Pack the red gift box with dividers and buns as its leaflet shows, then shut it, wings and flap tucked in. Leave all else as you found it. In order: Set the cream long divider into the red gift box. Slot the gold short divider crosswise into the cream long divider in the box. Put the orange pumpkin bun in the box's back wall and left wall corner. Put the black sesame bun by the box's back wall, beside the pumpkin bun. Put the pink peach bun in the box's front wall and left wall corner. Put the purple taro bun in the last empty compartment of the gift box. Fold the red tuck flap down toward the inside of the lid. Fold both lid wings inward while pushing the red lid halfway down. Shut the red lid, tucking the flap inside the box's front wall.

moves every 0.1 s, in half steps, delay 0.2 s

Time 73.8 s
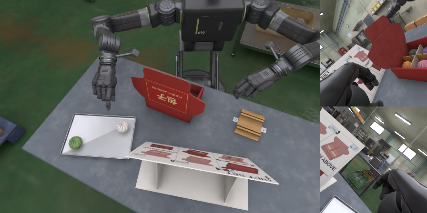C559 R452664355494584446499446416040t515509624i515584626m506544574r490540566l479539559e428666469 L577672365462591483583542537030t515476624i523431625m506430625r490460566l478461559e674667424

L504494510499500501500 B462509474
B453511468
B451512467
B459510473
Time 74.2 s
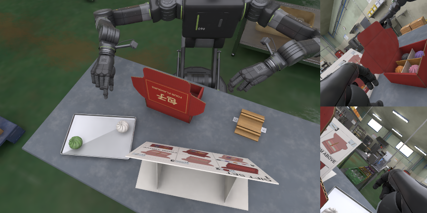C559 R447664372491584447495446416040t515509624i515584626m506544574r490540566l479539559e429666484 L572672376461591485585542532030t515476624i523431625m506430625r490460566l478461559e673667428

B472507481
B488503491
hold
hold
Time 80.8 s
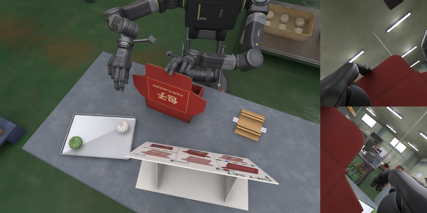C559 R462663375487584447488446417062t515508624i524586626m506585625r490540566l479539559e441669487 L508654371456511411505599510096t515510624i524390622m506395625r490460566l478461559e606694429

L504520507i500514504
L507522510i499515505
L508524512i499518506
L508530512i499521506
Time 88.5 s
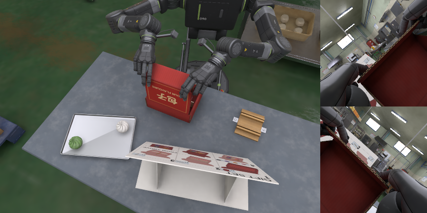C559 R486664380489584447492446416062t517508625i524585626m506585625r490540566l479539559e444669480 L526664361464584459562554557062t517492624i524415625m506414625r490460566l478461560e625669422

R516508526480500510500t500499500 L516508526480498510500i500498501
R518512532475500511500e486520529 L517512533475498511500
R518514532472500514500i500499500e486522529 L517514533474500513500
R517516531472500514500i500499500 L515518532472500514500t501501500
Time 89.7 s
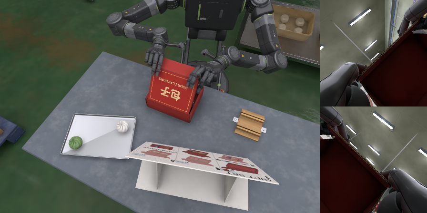C559 R493671394474546415509414450066t514506624i524588626m506587625r490540566l479539559e440682493 L533671374448546428545586523067t514495625i523412625m506412625r490460566l478461560e638701431

R506514524485492513500t503501500 L517516519479508503500t502483499i500508500m500508499
R499506523498484515500t502500500 L521506511486516494500t502491499i500504500m500503499r500500497l501499497
R496500522511480515500t501504500i500498500m500497500r500500499 L524500508497520484500t502493499i500508500m500505500r500500497l501499497
R496498522518480511500t500510500i500495500m500495499r500500497l500500497 L524500508504520480500t502497500r500500497
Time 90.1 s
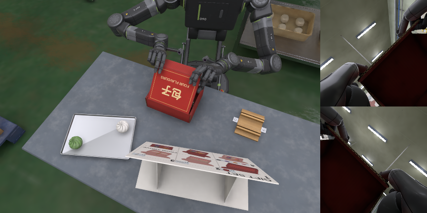C559 R494675398474532409519409462067t515505625i524587626m506587625r490540566l479539559e439687498 L535675378444532424542590508050t514483624i523416625m506420625r490460563l479461557e639714439

R497500521522486507500t499500500i500501500m500501500r500500501l500500501 L521504511510516478500t501499500i500506500r500500497l500500498
R502504520527492503500i500502500 L516506512515508478500i500504500m500502500r500499498l500499499e551402476
R506508519531496499500r500500502l500500502 L516508515520504477500t500509501i500496500m500493501r500500502l500502503e542400478
R506508519533498498500 L515510516522502477500t500513501i500490500m500488501
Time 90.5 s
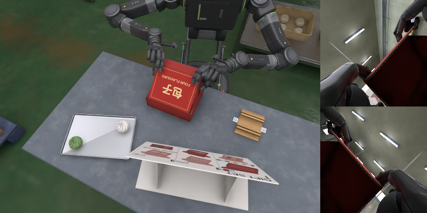C559 R494675402482542411530416454061t515510625i524586626m506585625r490540565l479539559e435680508 L539675380440542432555584504043t515480624i524421625m506424625r490460560l479460554e652700435

R506510519531498496500 L515512516524502476500t500511500i500490500
R508512517531500496500 L512512516524502476500i500494500m500495500r500500502l500500502
R508514517533500495500e499476493 L509514516524500479500i501498500r500500502
R508516515533500495500e501476489 L508514515524500479500i501501500r500500502
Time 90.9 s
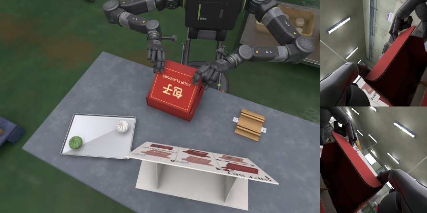C559 R495678406485561422529427438066t515507625i524588626m506587625r490540566l479539560e434675509 L541679383448561440567573516066t515492625i523410625m506413626r490460562l479462557e659682431

R501502504533500495500 L503502503525500477500i501502500r500500502l500499501
R492478485534500493500i500498500 L497476484527500476500i500503500
R486454472536502492500 L490454471528500477500i500504500l500499501
R483444469534504491500 L489442467527496479500r500499501
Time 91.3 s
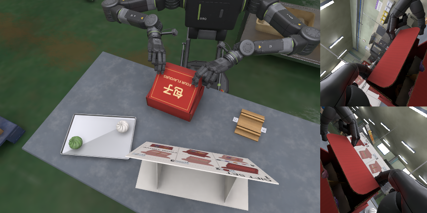C559 R495681408487577437527442423066t515507625i524588625m506587625r490540566l479539560e434670507 L543681385459577452577558527067t515493624i524409625m506413626r491460565l479461558e659667430

R486448475529504493500 L492446473524496481500i500503500
R490458482522504494500 L494456481519496485500e459444499
R495472491513502496500 L496472490512498492500
L500486497506498497500
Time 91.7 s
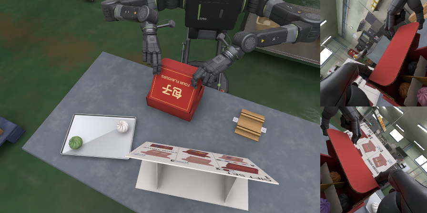C559 R492672403491589456522459412066t515506625i524587625m506587625r490540566l479539560e436664498 L541672379471589465583541537066t515493624i524413625m506413626r491460566l478461559e651647428

R500494500
hold
hold
R482492513 L499484511503492500500t500499500i500501500m500501500
R460486525501502499500 L497470521509482498500
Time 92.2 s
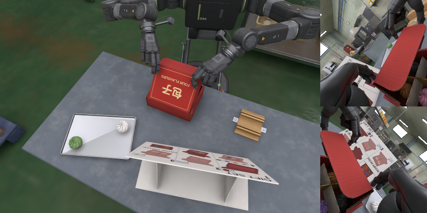C559 R491669402492591460521462410066t515506625i524587625m506587625r490540566l479539560e437662495 L541670378474591469584537539065t515493624i524413625m506413626r491459566l478461559e647643428

R442478546500506494500 L491456535511474498500
R436476563498510491500 L486454545516468497500
R435478577496514487500 L475462547516464497500
R439480585497516484500 L462474548516464497500
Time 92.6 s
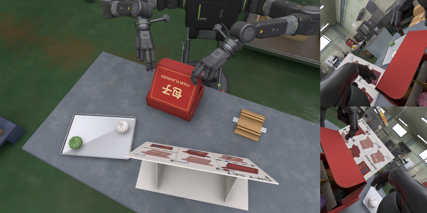C559 R484667406492591460519462409066t515506625i524587625m506587625r490540566l479539560e435662503 L540665381478593471580535549064t515493624i524414625m506413626r491459566l478461559e645638429

R443480581498516486500 L451490544517464495500e420452510
R451482571498514489500 L447498540517464495500e414456512
R463484555499510490500 L446502538516464497500
R474488540499508493500 L446504538516464497500
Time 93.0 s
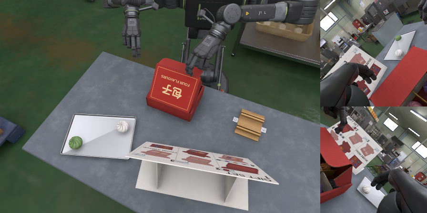C559 R472664422497591458506458409066t515506625i524587625m506587625r490540566l479539560e433663524 L533660391486596477566526571064t515493624i524414625m506414626r491459566l478461559e634628431

R487492522 L456512532514470498500
L470522524510480499500
L487536512504490499500
L497544505
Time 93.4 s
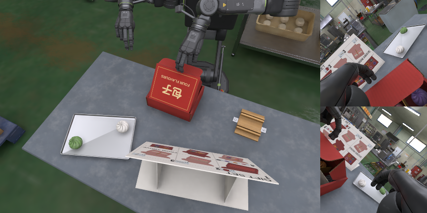C559 R466662430499590457498457410066t515506625i524587625m506587625r490540566l479539560e433663535 L522662398493599486547516587064t515493624i524414625m506414626r491459566l478461559e617623434

L503548503e496514493
L503548503e499514493
L503544503e499514493
L503542503i500500501
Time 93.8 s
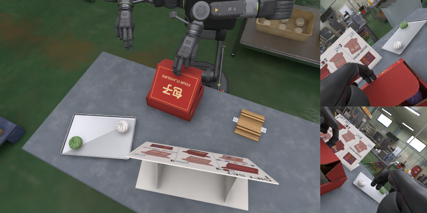C559 R466662430499590457498457410066t515506625i524587625m506587625r490540566l479539560e433663535 L520670399494599487544514589064t515493624i524414625m506413625r491459566l478461559e614625433

R501498501 L503524500
L503510500
hold
Li499501500
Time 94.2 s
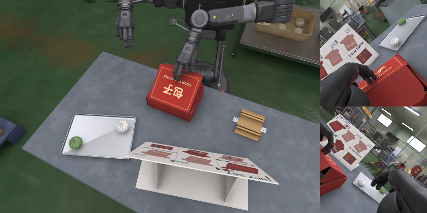C559 R466662430499590457498457410066t515506625i524587625m506587625r490540566l479539560e433663535 L520678400494599487544514589065t515493624i524413626m506413625r491459566l478461559e614628432

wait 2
Lt500498501m500501500
R504498502 Li500502499
hold
Lt500495500i501500500m500503500
Lt500492500i500501501m500504500r499500498l501500498
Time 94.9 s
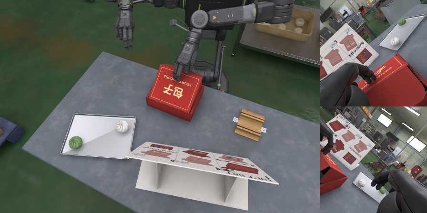C559 R466662430499590457498457410066t515506625i524587625m506587625r490540566l479539560e433663535 L520678400494599487544514589065t515493625i523413626m506413625r491459566l478461559e614628432

Lr499500497
Li500503500m500505499l500500497
L503500503t500496499i500503499m500506499r500500497
L503502503496500504500i500504499r500499498l500499498
